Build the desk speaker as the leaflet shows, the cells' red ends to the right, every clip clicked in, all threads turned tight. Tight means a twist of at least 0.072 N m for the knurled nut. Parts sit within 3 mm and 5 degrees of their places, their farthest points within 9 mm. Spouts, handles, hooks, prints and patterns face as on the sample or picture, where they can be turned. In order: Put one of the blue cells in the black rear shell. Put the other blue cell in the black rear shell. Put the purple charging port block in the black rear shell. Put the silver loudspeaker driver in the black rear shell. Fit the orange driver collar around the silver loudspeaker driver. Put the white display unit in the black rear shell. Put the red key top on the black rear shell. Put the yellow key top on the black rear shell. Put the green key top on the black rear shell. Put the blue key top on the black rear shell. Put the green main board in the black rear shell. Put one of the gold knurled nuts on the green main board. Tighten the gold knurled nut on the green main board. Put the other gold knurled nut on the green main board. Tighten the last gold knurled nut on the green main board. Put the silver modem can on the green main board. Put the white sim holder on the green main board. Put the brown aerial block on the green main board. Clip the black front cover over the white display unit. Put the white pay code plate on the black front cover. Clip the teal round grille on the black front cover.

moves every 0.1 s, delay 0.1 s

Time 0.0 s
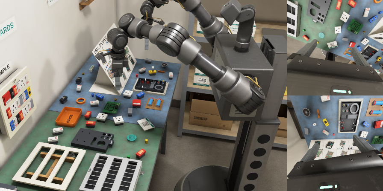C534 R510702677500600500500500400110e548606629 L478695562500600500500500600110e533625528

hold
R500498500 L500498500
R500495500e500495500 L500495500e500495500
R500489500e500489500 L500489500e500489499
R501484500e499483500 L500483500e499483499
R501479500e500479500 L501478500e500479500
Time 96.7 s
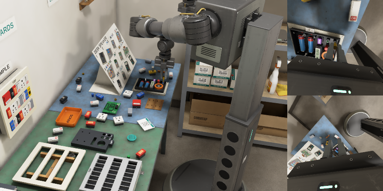C534 R569681700500600500576500435017e611589737 L536747658500600500598500478012e500650618

L500513500
L500511500
L500510500
R500500500 L500512500
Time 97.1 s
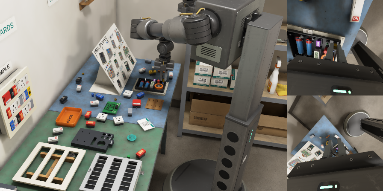C534 R569681700500600500576500435017e611589737 L536750658499600500598501478012e501653618

R499501502 L500513500
hold
hold
hold
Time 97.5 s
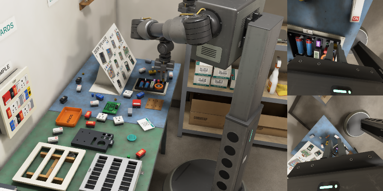C534 R569681700500600500576500435017e611590737 L536750658499600500598501478012e502653618

L500506500
L500500500
L500498500
hold
hold
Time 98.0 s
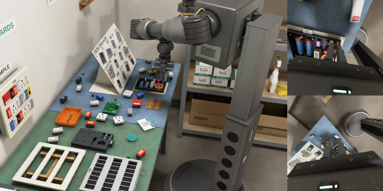C534 R568682700500600500576500435017e611590737 L536750658500600500598500478012e501653618

L500498499
hold
hold
L500498499500500500510
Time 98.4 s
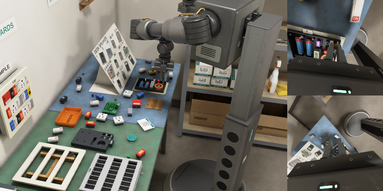C534 R569681700500600500576500435017e611589737 L536750658500600500598500478012e501653617

R500500499 L500498499500499500505
hold
hold
hold
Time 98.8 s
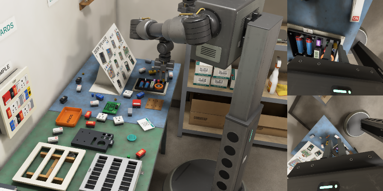C534 R569681700500600500576500435017e611589737 L536750658500600500598500479017e501653617

hold
L501497501
L501490500
L500483495500499500500
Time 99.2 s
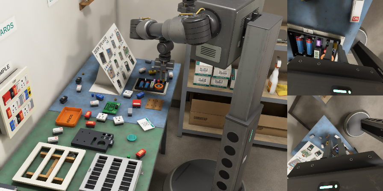C534 R568682700500600500576500435017e611589737 L536749658500600500598500479017e501653617

L497479487500496500500e487485495
L495483474500496500512e480486488
L492492460500496500500e475486482
L491499448499496500500e472493475
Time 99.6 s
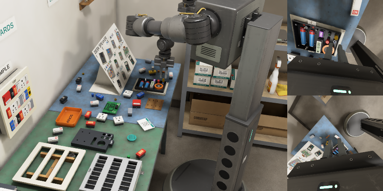C534 R569682700500600500576500435017e611589737 L535742652500600501599500483023e496648615

L489501443499494500500e470498469
L488500441500490499500e471503464
L486497442500486499500
L484496442499484500500
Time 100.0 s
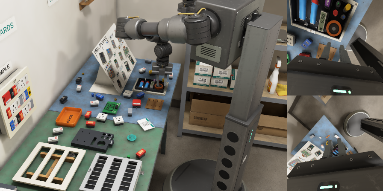C534 R568682700500600500576500435017e611590737 L531742630500600501600500493029e485647604

L481497444499483500500
L480499444500485500500
L481501443500489500500e477501448
L484503442e481502447
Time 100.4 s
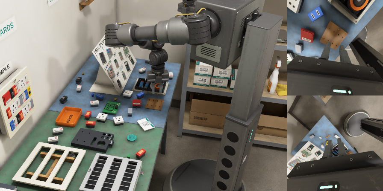C534 R569682700500600500576500435017e611589737 L524741607500600501599500515029e474648585

L487505442e485508441
L490507441499502500500e489514434
L491509442499503500500e492513428
L490512442500503500500e498508422
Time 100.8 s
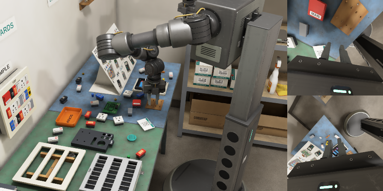C534 R568682700500600500576500435017e611589737 L519743584500600500599500516029e468650562

L488514443500502500500
L485513444500502500500
L482509443500502500500
L480503444500502500500
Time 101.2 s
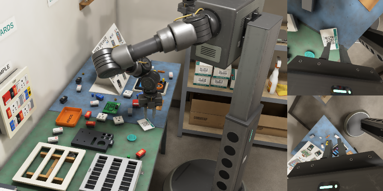C534 R568682700500600500576500435017e611589737 L514748562500600500599500513029e469652530

L479498445
L479496445500502500500
L478494445
L478494445
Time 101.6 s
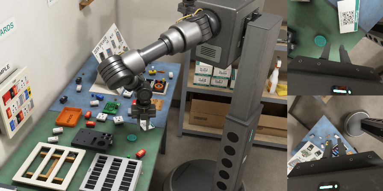C534 R568682700500600500576500435017e611589737 L506748540500600500599500511029e480643496

L477493445
L477495446
L478498447
L481502453
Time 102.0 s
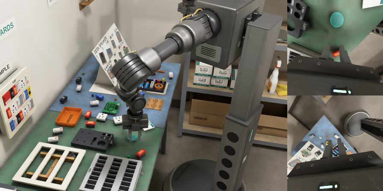C534 R569682700500600500576500435017e611589737 L497745518500600500599500510029e495631476

L484506463500499501500
L489508477500498501500
L495508488500497500500
L498506496
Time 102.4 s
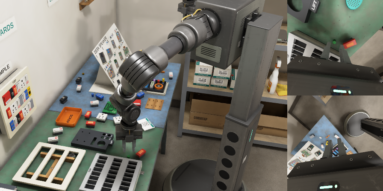C534 R569682700500600500576500435017e611589737 L491748505500600500599500512029e502626471

hold
hold
hold
hold
L501506500500500500494
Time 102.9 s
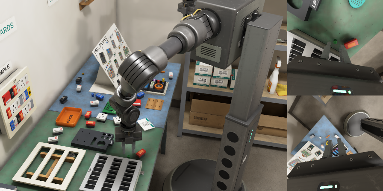C534 R569682700500600500576500435017e611589737 L491749504500600500599500513029e501627471

L501512500
L501518501
L500519501
L500516500
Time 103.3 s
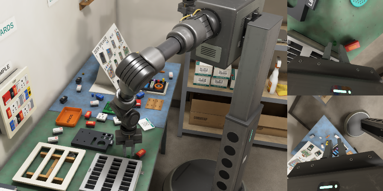C534 R568682700500600500576500435017e611589737 L491754505500600500599500513023e499629473

L500510500
L501504500
hold
hold
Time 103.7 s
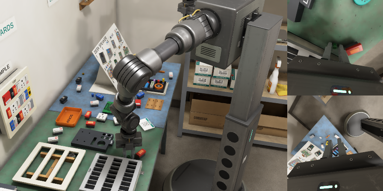C534 R568682700500600500576500435017e611589737 L491758505500600500599500513023e496632475

L500500500500500500477
hold
hold
hold
hold
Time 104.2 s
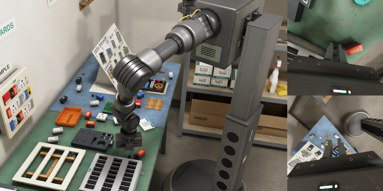C534 R568682700500600500576500435017e611589737 L491758505500600500599500513012e496632475

hold
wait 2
L500493500
L500485501
L501476507500502500500
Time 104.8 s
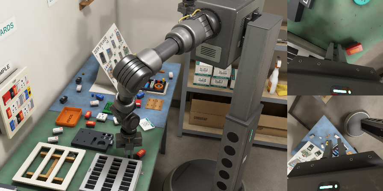C534 R568682700500600500576500435017e611589737 L491757505500600500599500513012e497632475

L502471516500504500500
L505474532500506500500
L507480547500506500500
L508489558500505500500
